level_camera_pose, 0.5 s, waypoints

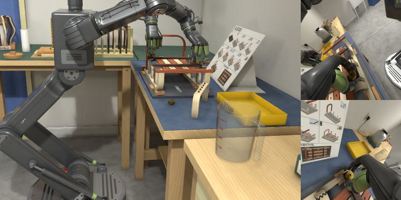R 233 290 1426, -1 100 0, 65 1 -76, 32, tips 15 23 124, 24 70 125, 6 71 125, -10 41 66, -21 39 60. L 9 289 1561, 0 100 0, -21 0 98, 32, tips 14 -23 124, 24 -70 125, 6 -71 125, -10 -40 66, -21 -39 59. Base. Camera 1264, 1 33 95, 100 -4 0
R558573607499600500565501424032t500500500i500500500m500500500r500500500l500500500 L502572640500600500479500598032t500500500i500500500m500500500r500500500l500500500 B500500500

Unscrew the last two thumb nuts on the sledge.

R558573607499600500519500402032r500500499l499500500 L502572640500600500532500595033t500499500m500501500
